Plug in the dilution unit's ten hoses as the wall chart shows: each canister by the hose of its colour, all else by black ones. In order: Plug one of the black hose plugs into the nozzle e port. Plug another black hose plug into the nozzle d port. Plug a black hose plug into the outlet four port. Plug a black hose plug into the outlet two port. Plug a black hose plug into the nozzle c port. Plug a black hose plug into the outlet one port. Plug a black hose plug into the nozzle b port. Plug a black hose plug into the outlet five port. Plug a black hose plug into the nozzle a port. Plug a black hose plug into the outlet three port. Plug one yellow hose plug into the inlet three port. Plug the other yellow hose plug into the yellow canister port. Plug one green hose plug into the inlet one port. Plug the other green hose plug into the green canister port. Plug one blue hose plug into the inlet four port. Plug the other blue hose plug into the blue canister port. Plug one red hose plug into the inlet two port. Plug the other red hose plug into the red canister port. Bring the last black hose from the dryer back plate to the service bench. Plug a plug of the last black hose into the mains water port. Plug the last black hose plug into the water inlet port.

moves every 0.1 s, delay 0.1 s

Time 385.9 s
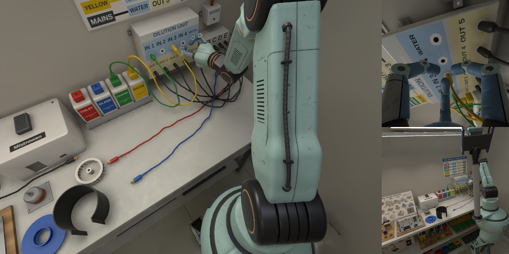C558 R496617423437513576451569447022t500481632i516509632m483510632e536532333 E468558

R502501496504506506500
hold
R500500500500501501500
hold
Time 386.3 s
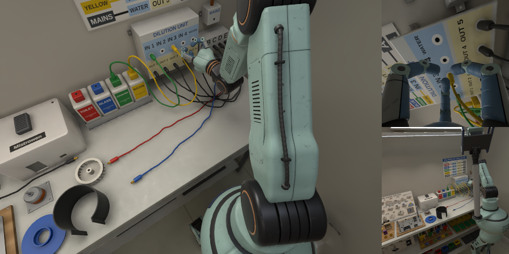C558 R497617422443505582441567455022t500481632i516509632m483510632e534535335 E468558

hold
Rt500505500i496498500m504498500
hold
Rt500505500i496498500
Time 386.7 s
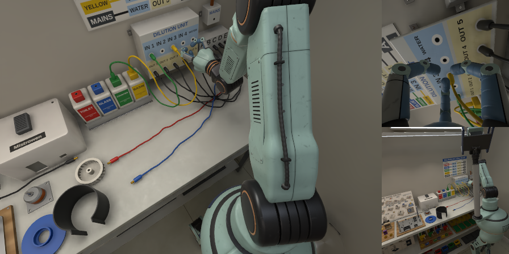C558 R497617422443505582441567455019t500483633i515509633m485509632e533535335 E468558

Rt500504500i496497500m504498500
Rt500504500i496497500m504498500
Rt500504500i496497500m504498500
Rt500504500i496498500m504497500
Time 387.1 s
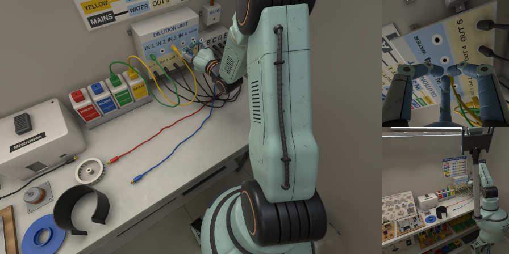C558 R497617422443505582441567455008t500489632i510506633m489507632e533535335 E468558

Rt500504500i495498500m504497500
Rt500504500i495498500m504497500
Rt500505500i496498500m504498500
Rt500501499i498499498m501499499
R498500502t500503498i496497497m504498497
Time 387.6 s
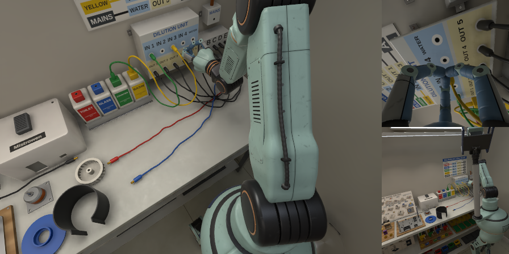C558 R497617422443505582441567455000t500493634i507504634m493504634e533535335 E468558

R497500504t500503497i495497496
R497501506i495497497m504497497
R497500506
R496500506
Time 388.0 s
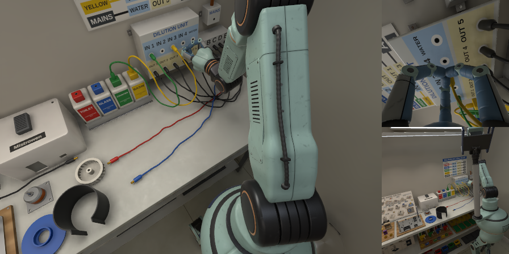C558 R496617423443505582441567455000t500493633i506504633m493504633e533535336 E468558

R496500507
R496499507
R496499507
R497500505
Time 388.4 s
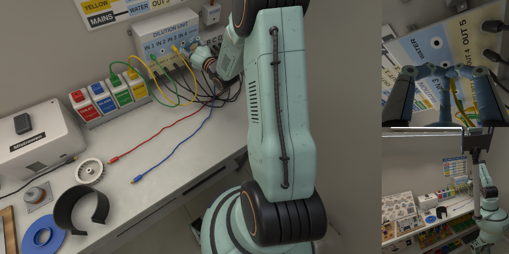C558 R494617426443505582441567455000t500493633i506504633m493504633e532536336 E468558

R497500504t500503498
R498500503
Ri496498497
hold
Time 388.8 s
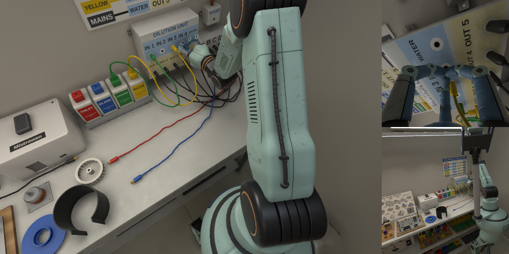C558 R493617428443505582441567455000t500493633i506504633m493504633e531537337 E468558

hold
R501500499t500502498i497498497
R501500498t500497499i501501498m500500499
R502500497t500490500i508505499m493504499
R503500496t500485502i512507500m489507500
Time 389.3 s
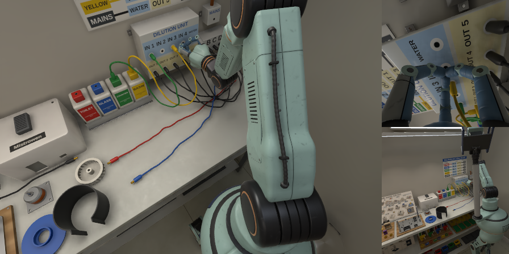C558 R494617428443505582441567455001t500491632i507504633m493504632e532537337 E468558

R503500495t500488500i511507500
R502499495
R502498496t500499499i503501500
R504495495
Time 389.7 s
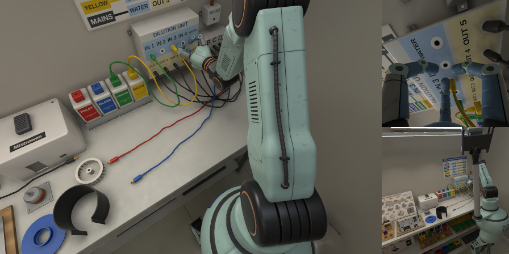C558 R495617426443505582441567455026t500478633i517511632m483510633e532536336 E468558

R507487489
R511479482499500501500
R515477476495504503500
R517479471489508507500
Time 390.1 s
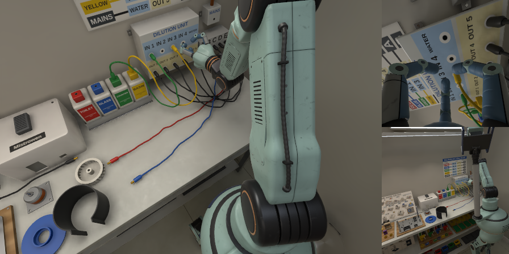C558 R498611421443505582441566455027t500479633i518511632m482511633e534530331 E468558

R516487469484512510500
R514494468481514512500
R508502467479514514500
R502507467479513515500
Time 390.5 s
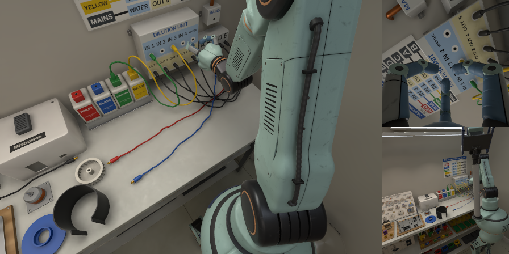C558 R505606408456517588425547453027t500479633i518511632m482511633e534517315 E468558

R495510467479513515500
R488512468479512516500
R481515472480511516500
R477517476480511516500
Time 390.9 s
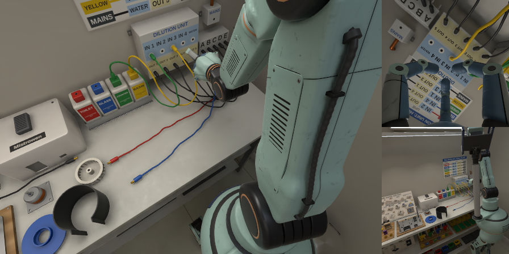C558 R504610394466535587409513460027t500479633i518511632m482511633e531510301 E468558

R476517477480511516500
R476516476480512517500
R478514474480513516500
R481513474481513515500
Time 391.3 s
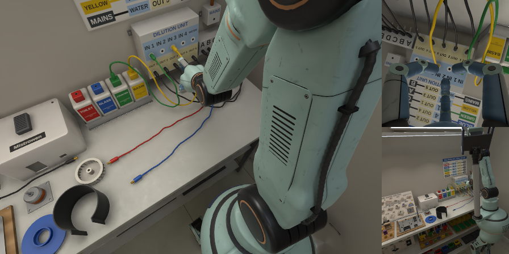C558 R494618382470552580405479478027t500479633i518511632m482511633e528508295 E468558

R483513473481514515500
R485512473481514515500
R486512472481514514500
R488512472481515513500
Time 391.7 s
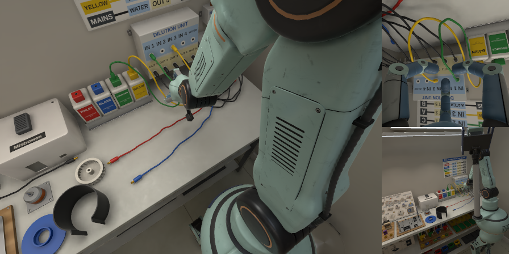C558 R485625368472569567413453512027t500479633i518511632m482511633e526507289 E468558

R489511472480516513500
R489510472480516513500
R491510473481516511500
R492510473481517510500
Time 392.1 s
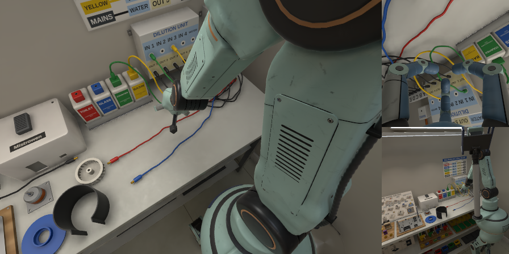C558 R481630357472579554428446543027t500479633i518511632m482511633e526506287 E468558

R492510473481517510500
R492510474480518510500
R491510476480518509500
R489511477480518508500
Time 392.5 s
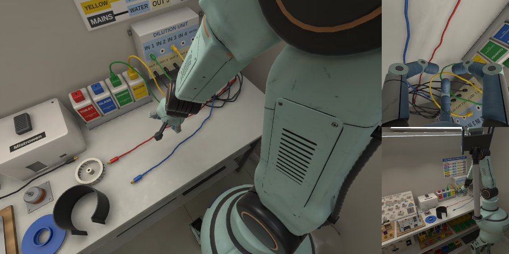C558 R477635345471588537452454575027t500479633i518511632m482511633e526506286 E468558

R488512477479518507500
R487511478479518506500
R487510479480518506500
R488511478480518505500
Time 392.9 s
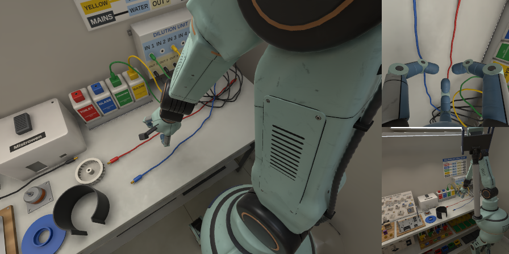C558 R472640334469594517481477595027t500479633i518511632m482511633e523507289 E468558

R489511479480518504500
R489511480479518503500
R489511480479518503500
R489511480480518502500
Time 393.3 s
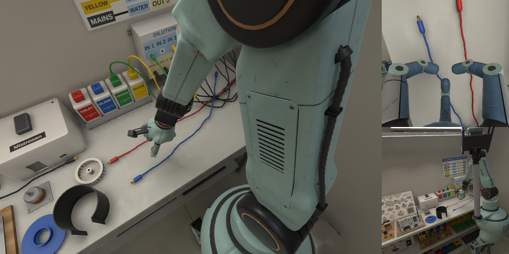C558 R467645323465594497511508599027t500479633i518511632m482511633e517510295 E468558

R490512481479519501500
R490514482478519501500
R490516485479518500500
R491516486480517499500
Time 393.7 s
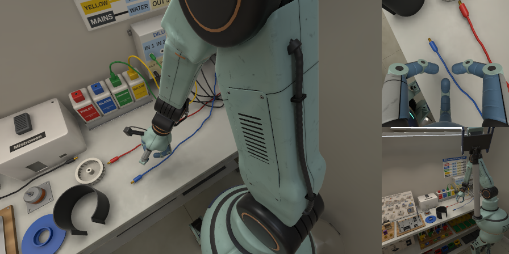C558 R461651313459588476540541582027t500479633i518511632m482511633e509518305 E468558

R495509492488510500500
R499503498
hold
R501500500500500500500
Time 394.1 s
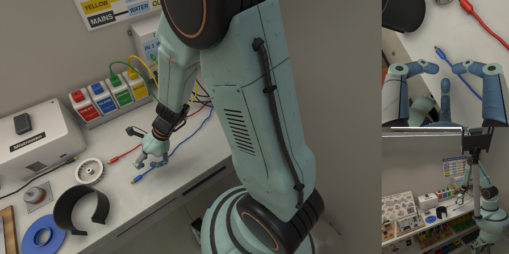C558 R459655310456584469550552569027t500479633i518511632m482511633e507521308 E468558

hold
R499501499499501500500
R497509496491508499500
R495517493485515498500
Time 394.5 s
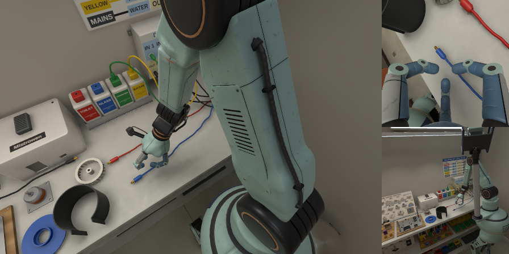C558 R459656310455583467552554566027t500479633i518511632m482511633e507521309 E468558

R495520494488512498500
R496518496493506499500
R498511498
hold
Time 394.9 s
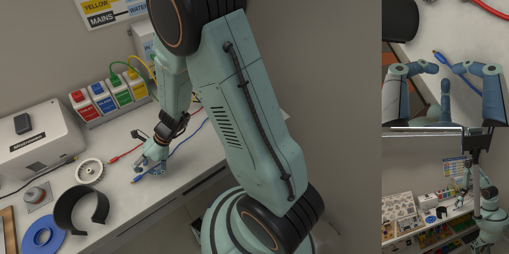C558 R457663307452579461562562549027t500479633i518511632m482511633e502529316 E468558

hold
hold
R493501494500499500500
R487503488500497500500
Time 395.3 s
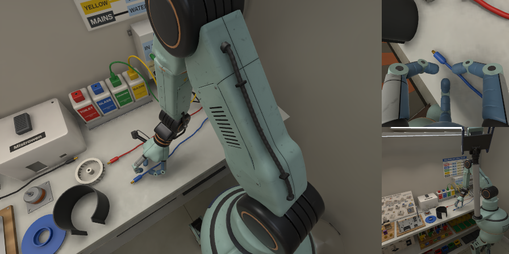C558 R457664307452579461562562549027t500479633i518511632m482511633e501530317 E468558

R485505487500497500500
R487505489500497500500
R491506492
R495508495
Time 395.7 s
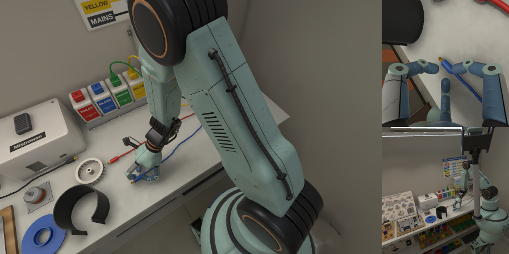C558 R451666302454579459559561552027t500479633i518511632m482511633e496532315 E468558

R497509497
R499508499
R500507500
R500506500
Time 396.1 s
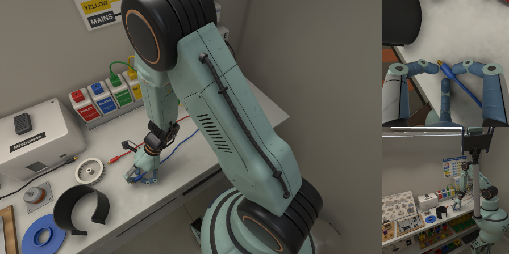C558 R450669300454579459559562552027t500479633i518511632m482511633e493535315 E468558

R500504500
R500504500500499500500
Ri500503501m499502501
R499503499
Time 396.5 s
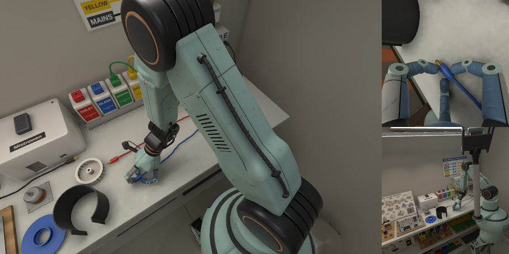C558 R450670301454579459559561553025t500479633i518508632m482508632e492535316 E468558

Rt500506500i496501501m504500501
Ri496500501
hold
Rt500499500i496499501m505499500
Ri500501500m505499500
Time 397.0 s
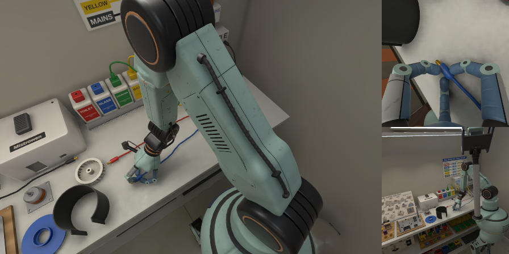C558 R450670301454579459559561553019t500483633i516508632m484507633e492535316 E468558

Rt500501499i497500499m503500499
Rt500504498i495500497m504500497
Rt500505498i494499497m504500497
Rm503500498
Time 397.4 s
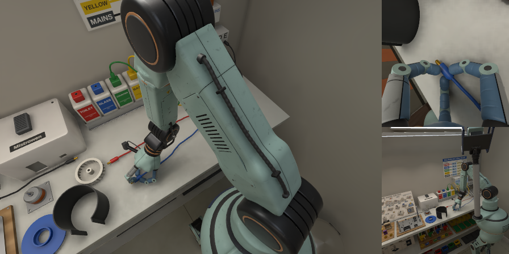C558 R450670301454579459559561553016t500483632i515506632m487506632e492536316 E468558

Rt500503499i495499498
R500502500t500502500m503499498
R500499500
R500496499
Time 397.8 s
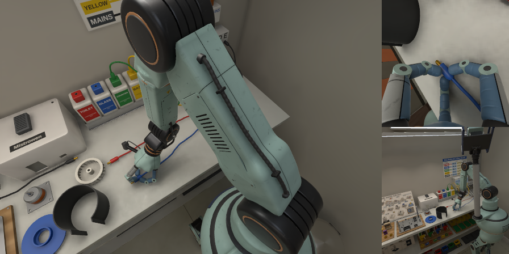C558 R450670301454579459559561553014t500485631i515507632m487506632e492536316 E468558

R500493499i494498497m505499497
R500491500t500501500i494498496m506498497
R500489500t500502499i493497495m507498496
R500486500i492497495
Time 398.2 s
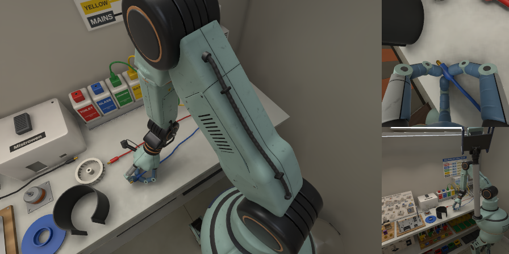C558 R450667301454579459559561553014t500486631i514507632m486506632e494533315 E468558

R500483500t500503499m508497495
R500482500i491496494m509497494
R500489500t500503499i490496493m510497494
Rt500502499
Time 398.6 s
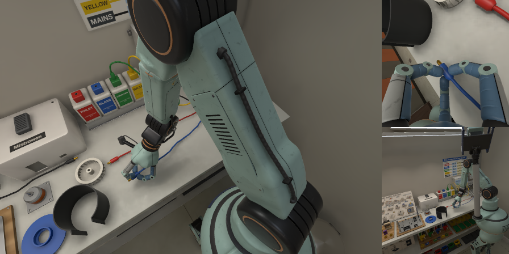C558 R450660301454579459559561553013t500487630i514506632m486506632e497528311 E468558

R500500500
Ri489496493
Rt500501500
hold
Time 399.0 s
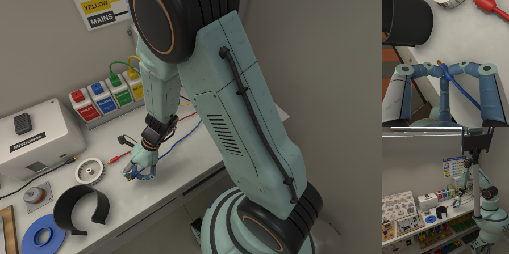C558 R450660301454579459559562553012t500488630i514506632m487506632e498527310 E468558

Ri489496492m510497493
hold
Rm511498493
hold
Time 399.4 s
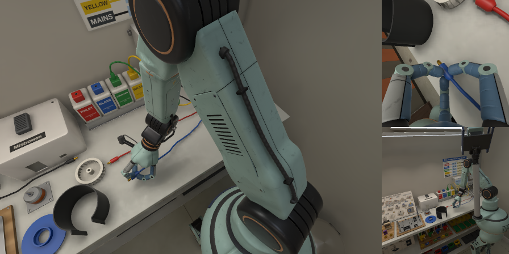C558 R450660301454579459559562553012t500488630i514506632m487505632e498527310 E468558

hold
hold
R499484500498501503500t500501501
R498468501497502506500i488496492
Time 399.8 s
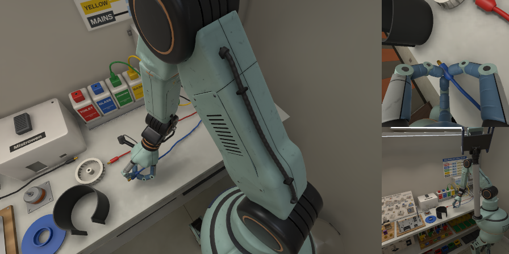C558 R450659300454578459559562552012t500488630i514506632m487506632e498527310 E468558

R497456502496502508500
R495448502494502509500
R494444503493502510500i488497492m511499493
R494442504493502511500
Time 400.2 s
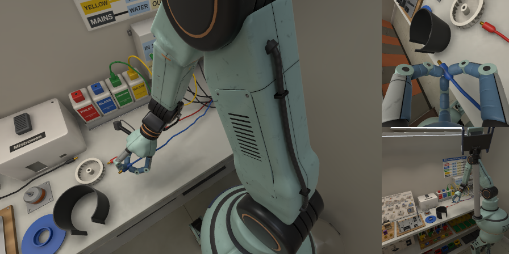C558 R448638301443569455552572545012t500488631i514506632m487506632e508518304 E468558

R494442504493503511500
R494441505493503511500m512498493
R495442506493502511500
R495442506493502512500
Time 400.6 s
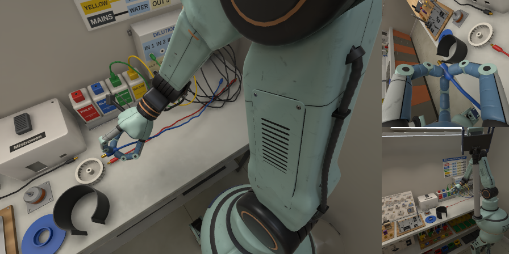C558 R445611303431554452541584536012t500488631i514507632m487506632e520509293 E468558

R495442508493503512500t500500501i488497491
R496441508493503511500
R497443508493502511500
R497441509493502512500
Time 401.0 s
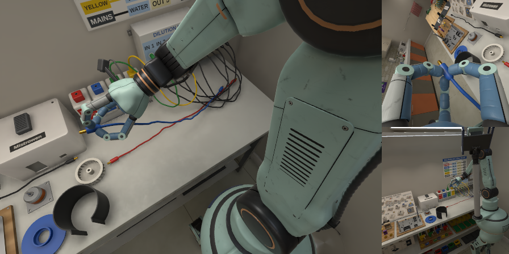C558 R443585306422537451528593526013t500488631i514507632m487506632e529505284 E468558

R497442510493502512500
R497441510493503512500
R498442510493503511500
R498442509493503511500
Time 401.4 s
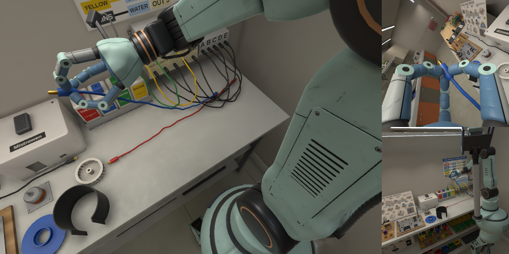C558 R442559310415519451513598516013t500488631i514507632m487506632e534503278 E468558

R499441508493503512500
R500440508493503512500m512499492
R500441507493502512500
R500442506493502512500
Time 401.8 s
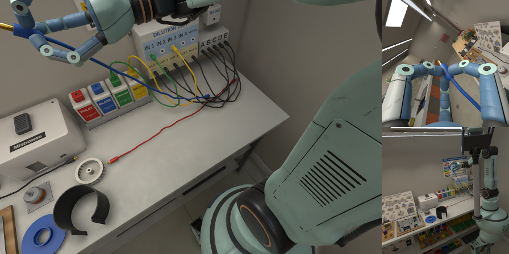C558 R442533313412500453497600506013t500488631i514507632m487506632e537502272 E468558

R501441506493503512500t500499500i487497491
R503441505493503512500
R503444504493503511500
R503450503494503510500t500500501
